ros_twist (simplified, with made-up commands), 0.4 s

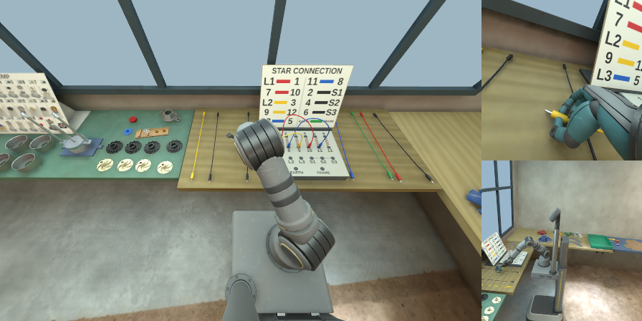R 562 161 0, 25 41 -88, 86 -51 0, 1, tips 14 27 90, 16 46 92, 5 36 57. Base. Head 0 57. Camera 10 159 665, 54 0 -84, 0 -100 0

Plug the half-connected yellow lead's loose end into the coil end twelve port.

twist: {linear: {x: 0.000, y: 0.001, z: 0.031}, angular: {x: 0.00, y: 0.00, z: 0.00}}
gripper: {position: 0.000}
thumb: {thumb_x: 0.000, thumb_y: 0.000, thumb_z: 0.000}
index: {index_x: 0.000, index_y: 0.000, index_z: 0.000}
middle: {middle_x: 0.000, middle_y: 0.000, middle_z: -0.004}
cmd_vel: {linear: {x: 0.000, y: 0.000}, angular: {z: 0.000}}
head: {pan: 0.00, tilt: 0.00}
